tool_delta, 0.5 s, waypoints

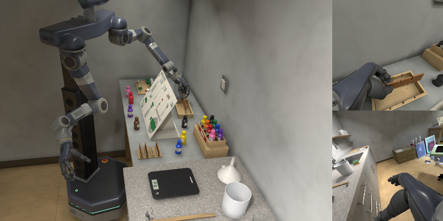R -327 926 928, 72 64 -25, -33 0 -94, 96, tips 15 -12 123, 21 106 124, 4 106 125, -13 107 122, -28 104 102. L 180 976 1715, 0 81 -58, -99 -8 -12, 1, tips 15 -38 124, 24 -53 125, 6 -54 125, -10 -41 59, -22 -40 54. Base. Camera 1067, 3 54 84, 100 -6 0

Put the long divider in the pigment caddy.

R500500500t500500500 L494501506507496502499t500495498i500502499m500503499l500500500 B500500500
